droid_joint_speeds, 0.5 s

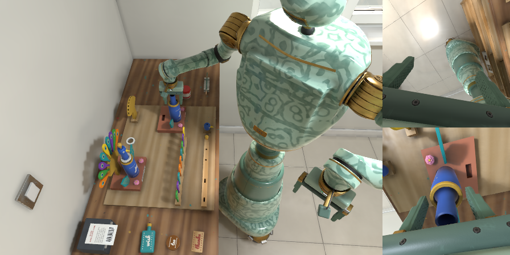R joints -31 28 33 121 83 -126 -7, 186 -472 168, 1 -1 -100, 66 -75 1, 67. L joints 112 73 -110 138 126 -103 96, 291 288 387, 0 0 -100, 0 -100 0, 110. Torso joints 562. Base. Camera 709 253 1126, -39 -45 -80, -71 70 -5

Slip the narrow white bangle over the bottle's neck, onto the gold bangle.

[-0.10, 0.44, 0.14, 0.20, 0.63, -0.22, 0.64, 0.39, 0.00, -0.01, 0.00, -0.01, 0.00, 0.00, 0.00, 0.00, 0.000, 0.000, 0.000, 0.000]
